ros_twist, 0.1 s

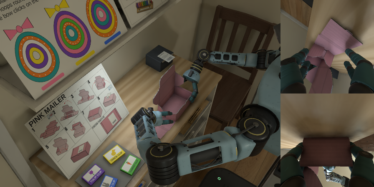R 455 -80 35, -1 82 -58, -100 -1 0, 102, tips 18 -61 131, 19 56 132, -19 55 132, -19 -63 130. L 449 136 58, 5 -67 -74, 81 46 -35, 90, tips 19 52 131, 19 -54 131, -19 -54 131, -19 54 131. Base. Camera 46 809 1066, 41 -54 -73, -80 -60 -1

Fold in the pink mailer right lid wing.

right_twist: {linear: {x: 0.000, y: 0.000, z: 0.000}, angular: {x: 0.00, y: 0.00, z: 0.00}}
right_gripper: {position: 0.087}
right_thumb: {thumb_x: 0.000, thumb_y: 0.000, thumb_z: 0.000}
right_index: {index_x: 0.000, index_y: 0.000, index_z: 0.000}
right_middle: {middle_x: 0.000, middle_y: 0.000, middle_z: 0.000}
right_ring: {ring_x: 0.000, ring_y: -0.012, ring_z: 0.009}
left_twist: {linear: {x: 0.000, y: -0.023, z: 0.005}, angular: {x: 0.06, y: 0.52, z: 0.51}}
left_gripper: {position: 0.079}
left_thumb: {thumb_x: 0.000, thumb_y: 0.023, thumb_z: 0.000}
left_index: {index_x: 0.000, index_y: -0.076, index_z: -0.010}
left_middle: {middle_x: 0.000, middle_y: -0.078, middle_z: -0.010}
left_ring: {ring_x: 0.000, ring_y: 0.079, ring_z: -0.010}
cmd_vel: {linear: {x: 0.000, y: 0.000}, angular: {z: 0.00}}
